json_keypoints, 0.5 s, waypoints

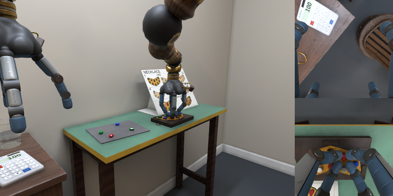R 650 -457 51, 0 0 -100, 64 77 0, 17, tips 0 -18 179, 19 0 179, 0 18 179, -18 0 179. L 469 220 223, 0 0 -100, 0 -100 0, 195, tips 0 110 179, 110 0 179, 0 -110 179, -110 0 179. Camera -4 240 323, 76 -62 -20, -63 -78 0
{"right": {"points": [649.8, -457.0, 171.0, 638.4, -471.4, 51.1, 662.0, -443.2, 51.0], "thumb": [0.0, -18.0, 178.8], "index": [18.6, -0.2, 179.0], "middle": [-0.1, 18.4, 178.9], "ring": [-18.5, -0.3, 178.9]}, "left": {"points": [469.4, 219.7, 342.6, 469.2, 111.9, 222.7, 469.1, 327.3, 222.5], "thumb": [0.0, 109.7, 178.8], "index": [109.8, 0.0, 178.8], "middle": [0.0, -109.8, 178.8], "ring": [-109.8, 0.0, 178.8]}}

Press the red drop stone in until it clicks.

{"right": {"points": [649.9, -456.7, 175.2, 643.8, -464.7, 55.2, 656.7, -449.3, 55.2], "thumb": [0.0, -8.4, 178.9], "index": [7.4, -0.1, 179.4], "middle": [-0.1, 8.6, 179.1], "ring": [-8.8, -0.3, 179.2]}, "left": {"points": [469.4, 219.8, 342.6, 469.1, 112.0, 222.7, 469.0, 327.4, 222.6]}}
